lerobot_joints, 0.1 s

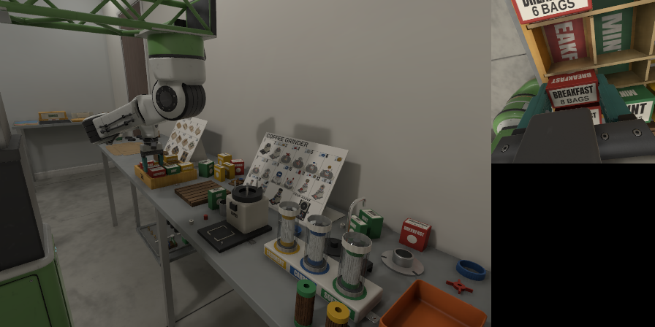R joints -121 71 87 72 -71 -87 -41, 417 552 75, 0 0 -100, 100 0 0, 66. Torso joints 441. Base. Camera 23 -685 483, 59 75 -30, 79 -62 1
{"j1.pos": -121.0, "j2.pos": 71.5, "j3.pos": 86.6, "j4.pos": 71.7, "j5.pos": -71.3, "j6.pos": -87.2, "j7.pos": -40.5, "grip.pos": 70, "t1.pos": 441.5, "forward.pos": 0.0, "left.pos": 0.0, "turn_left.pos": 0.0}

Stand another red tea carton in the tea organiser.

{"j1.pos": -121.0, "j2.pos": 71.5, "j3.pos": 86.6, "j4.pos": 71.7, "j5.pos": -71.3, "j6.pos": -87.2, "j7.pos": -40.5, "grip.pos": 82, "t1.pos": 441.4, "forward.pos": 0.1, "left.pos": 0.0, "turn_left.pos": 0.0}
